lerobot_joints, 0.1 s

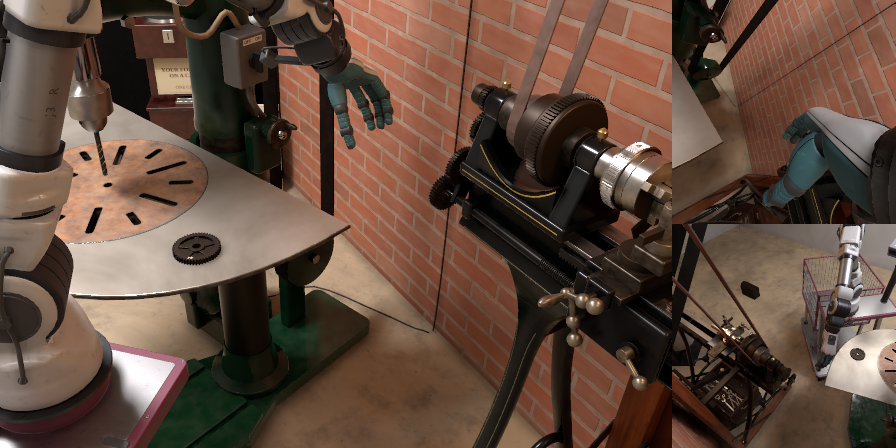R joints 63 15 37 111 -36 24 1, 747 -419 1061, -16 -34 -93, 98 -17 -11, 83, tips 15 -2 124, 21 96 126, 4 96 125, -12 97 122. Camera -241 -648 1568, 80 22 -56, 27 -96 0
{"j1.pos": 62.9, "j2.pos": 14.6, "j3.pos": 36.7, "j4.pos": 111.3, "j5.pos": -35.9, "j6.pos": 24.4, "j7.pos": 0.7, "grip.pos": 87, "thumb_x.pos": 15.1, "thumb_y.pos": -2.2, "thumb_z.pos": 124.4, "index_x.pos": 21.1, "index_y.pos": 95.7, "index_z.pos": 125.8, "middle_x.pos": 4.1, "middle_y.pos": 96.2, "middle_z.pos": 125.4, "ring_x.pos": -12.5, "ring_y.pos": 96.9, "ring_z.pos": 121.7}

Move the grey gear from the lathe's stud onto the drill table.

{"j1.pos": 57.6, "j2.pos": 19.0, "j3.pos": 33.4, "j4.pos": 106.8, "j5.pos": -43.4, "j6.pos": 31.7, "j7.pos": 0.1, "grip.pos": 87, "thumb_x.pos": 15.2, "thumb_y.pos": -2.5, "thumb_z.pos": 124.3, "index_x.pos": 21.0, "index_y.pos": 95.4, "index_z.pos": 125.9, "middle_x.pos": 4.1, "middle_y.pos": 96.2, "middle_z.pos": 125.5, "ring_x.pos": -12.5, "ring_y.pos": 96.7, "ring_z.pos": 121.7}
